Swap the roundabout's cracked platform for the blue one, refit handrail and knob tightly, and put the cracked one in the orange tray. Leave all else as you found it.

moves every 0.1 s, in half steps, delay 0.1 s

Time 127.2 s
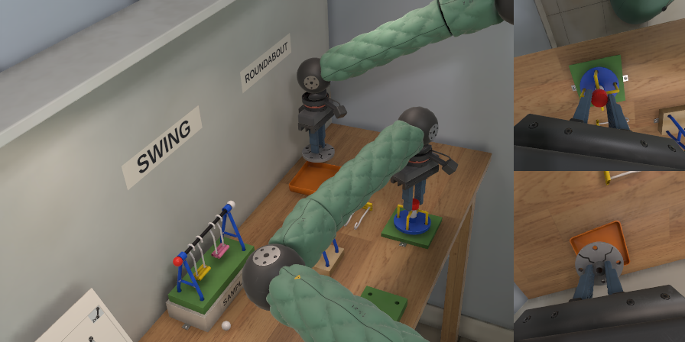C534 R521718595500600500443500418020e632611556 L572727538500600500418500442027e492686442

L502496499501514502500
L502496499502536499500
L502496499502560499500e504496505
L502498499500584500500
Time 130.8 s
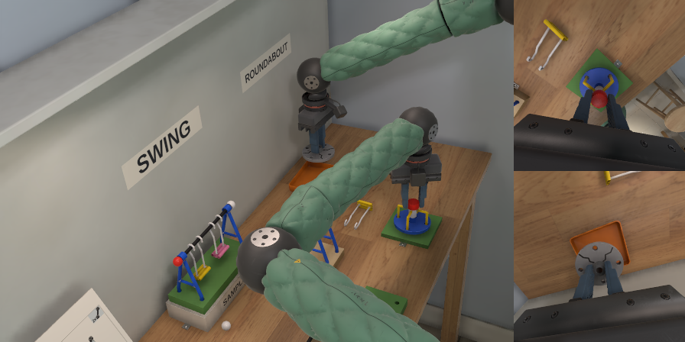C534 R521718595500600500443500418020e631611556 L572727538500600500600500496026e491676442

hold
hold
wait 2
L500496497500498500523
hold
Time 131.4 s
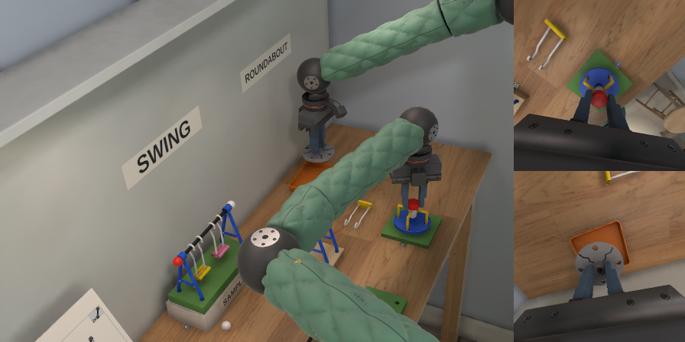C534 R521718595500600500443500418020e631611556 L572727538500600500600500499026e491676442

hold
hold
hold
hold
R502500496 L502494496
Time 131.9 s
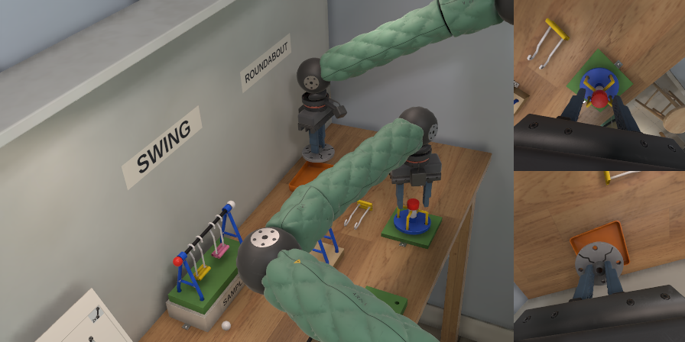C534 R521718595500600500443500418020e631611556 L572727538500600500600500499049e491676442

R502508496 L502484496
R500520494 L499470493
R498534494 L497458484500498500500
R496548493 L490452464500494500500
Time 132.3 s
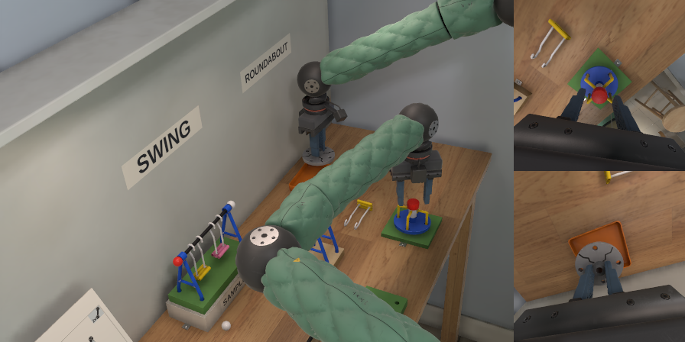C534 R521722595500600500443500418020e631612556 L572724537500600500600500499049e491675442

R498562491 L481452432500488500500
R498560491 L472456407500484500500e442484452
R499554493 L469458394500480500500
R500538497 L469464392500478500500
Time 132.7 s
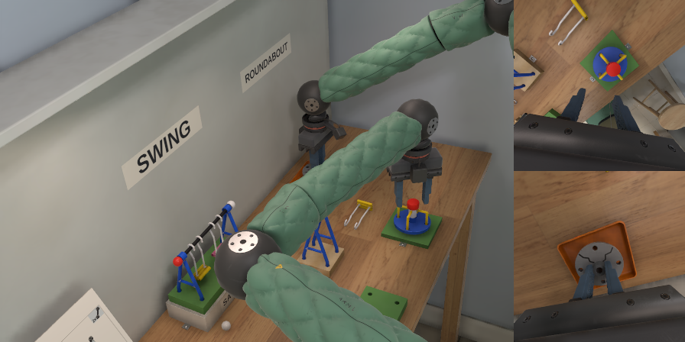C534 R520734594500600500443500418020e627617558 L568715523500600500600500508049e482671434

R502526499 L471468390499476498500
R502514499 L470470389499474498500
R500506497 L470474389498476501500
R502504499 L471476390498478501500e450494430
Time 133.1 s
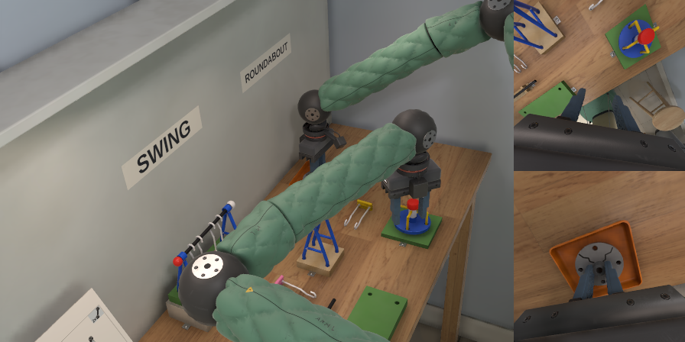C534 R520740594500600500443500418020e625620559 L562709501500600501597499525049e469669420

Re481514503 L469478392497478500500e450494427
L472480400499480498500
R500496497 L478484423499486498500
L487496445
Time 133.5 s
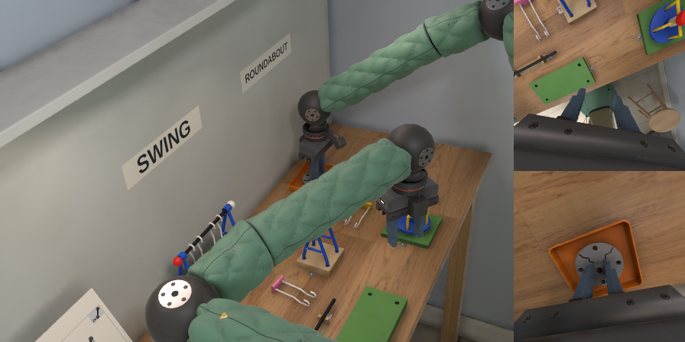C534 R520741594500600500443500418020e625620559 L556705480500600501592499539049e459666405

L492498467498496501500
L494498478
L499498487
hold
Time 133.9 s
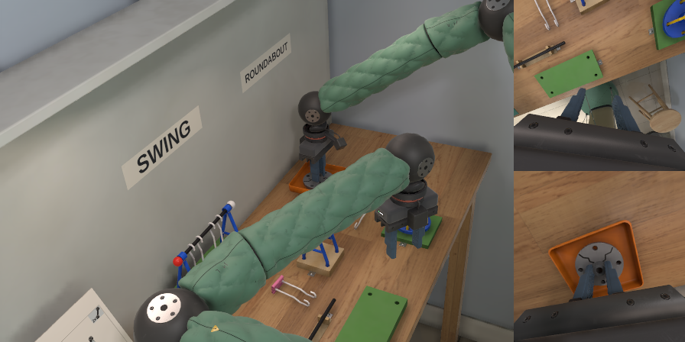C534 R520741594500600500443500418020e625620559 L554705474500600500591500541049e456667399

hold
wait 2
R500496497500500500526
hold
hold
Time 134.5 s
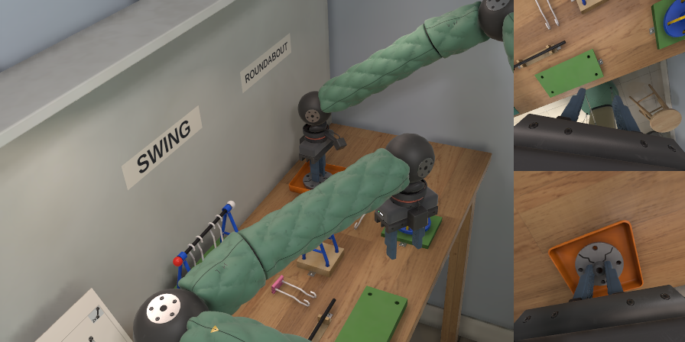C534 R520741594500600500443500418021e625620559 L554705474500600500591500541049e455667399

L500498497
hold
R500488497
R500478497
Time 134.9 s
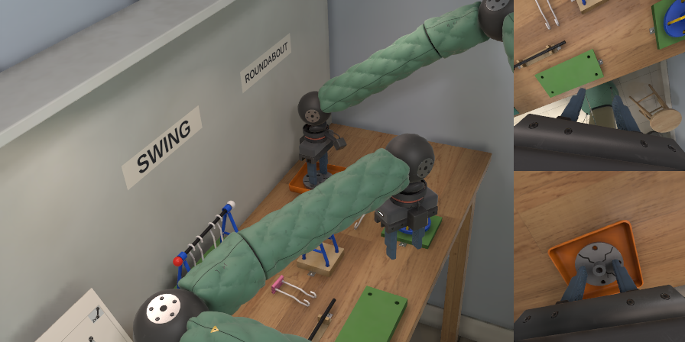C534 R520741594500600500443500418046e625620559 L554705474500600500591500541049e455667399

R502466496
R502454496
R500434497
R500418497
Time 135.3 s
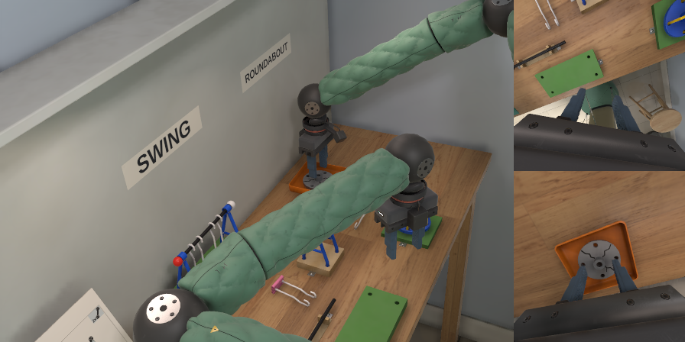C534 R520734594500600500443500418046e627618559 L554705474500600500591500541049e455667399

R500408497
R502408496
R502426499
R502446499
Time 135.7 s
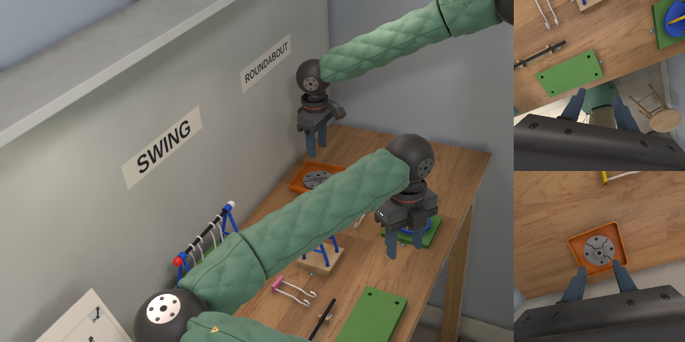C534 R520716593500600500443500418046e631611556 L554705474500600500591500541049e455667399

R500464497
R500476497
R500484497
hold
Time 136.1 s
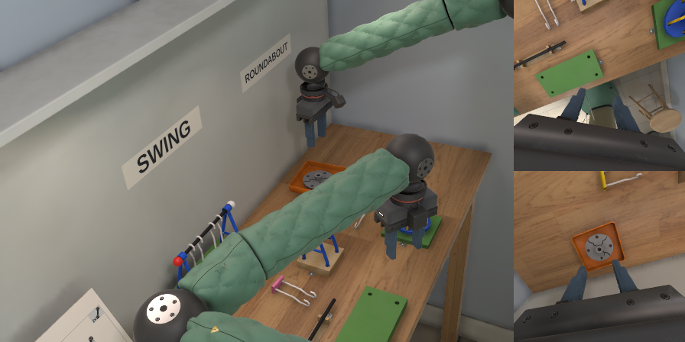C534 R520710594500600500443500418046e633609555 L554705474500600500591500541049e455667399

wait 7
R500494497
hold
hold
hold
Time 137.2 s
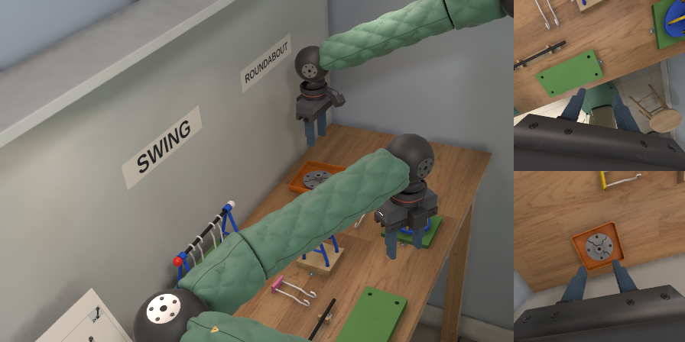C534 R520710594500600500443500418046e633608555 L554705474500600500591500541049e455667399

hold
hold
hold
hold
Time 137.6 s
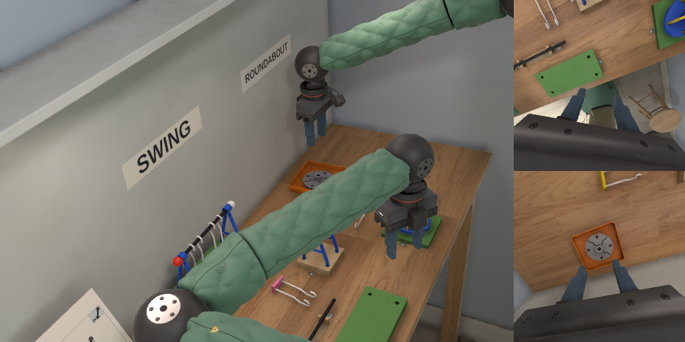C534 R520710594500600500443500418046e633608555 L554705474500600500591500541049e455667399

done
